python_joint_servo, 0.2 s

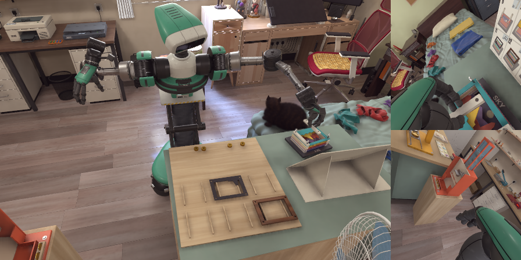R joints 131 102 -71 128 -100 115 -126, 327 -449 309, 0 0 -100, 76 -65 0, 96, tips 15 -12 123, 21 106 124, 4 106 125, -13 107 122, -28 104 102. L joints 131 66 -126 73 68 -95 101, 522 595 135, 0 -1 -100, 16 -99 1, 12, tips 14 -34 124, 23 -61 125, 6 -60 125, -10 -43 56, -22 -42 51. Torso joints 192. Base. Camera 1336 -154 925, -74 13 -66, 18 98 0
right.servo_j([2.289, 1.777, -1.233, 2.228, -1.746, 2.005, -2.198])
right.gripper.move(0.096)
right.move_thumb(0.015, -0.012, 0.123)
right.move_index(0.021, 0.106, 0.124)
right.move_middle(0.004, 0.106, 0.125)
right.move_ring(-0.013, 0.107, 0.122)
right.move_little(-0.028, 0.104, 0.102)
left.servo_j([2.295, 1.150, -2.190, 1.273, 1.181, -1.651, 1.770])
left.gripper.move(0.012)
left.move_thumb(0.014, -0.034, 0.124)
left.move_index(0.023, -0.061, 0.125)
left.move_middle(0.006, -0.060, 0.125)
left.move_ring(-0.010, -0.043, 0.056)
left.move_little(-0.022, -0.042, 0.051)
torso.move(0.192)
base.move(0.000, 0.000, 0.000)

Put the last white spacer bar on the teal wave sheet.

left.servo_j([2.246, 1.153, -2.169, 1.099, 1.163, -1.566, 1.647])
left.gripper.move(0.000)
left.move_thumb(0.015, -0.044, 0.121)
left.move_index(0.023, -0.057, 0.124)
left.move_middle(0.006, -0.055, 0.123)
left.move_ring(-0.010, -0.042, 0.056)
